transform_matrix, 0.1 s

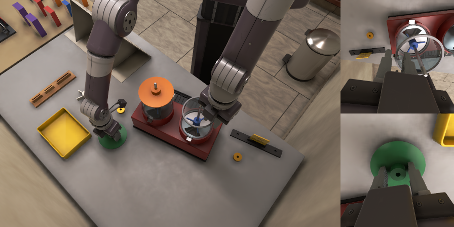R 512 -309 824, -1 0 -100, -27 -96 0, 44. L 457 38 1055, 0 0 -100, -47 -88 0, 24. Base. Camera 756 -5 1667, -42 -12 -90, -27 96 0
right matrix: 0.964 -0.266 -0.010 0.512 -0.266 -0.964 0.004 -0.309 -0.010 -0.001 -1.000 0.824; gripper: 0.044
left matrix: 0.884 -0.467 -0.002 0.457 -0.467 -0.884 0.003 0.038 -0.003 -0.002 -1.000 1.055; gripper: 0.024
base: 0.000 0.000 0.000

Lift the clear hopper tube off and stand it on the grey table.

right matrix: 0.964 -0.265 -0.010 0.511 -0.265 -0.964 0.005 -0.309 -0.011 -0.002 -1.000 0.824
left matrix: 0.884 -0.467 0.002 0.457 -0.467 -0.884 0.002 0.038 0.001 -0.003 -1.000 1.030
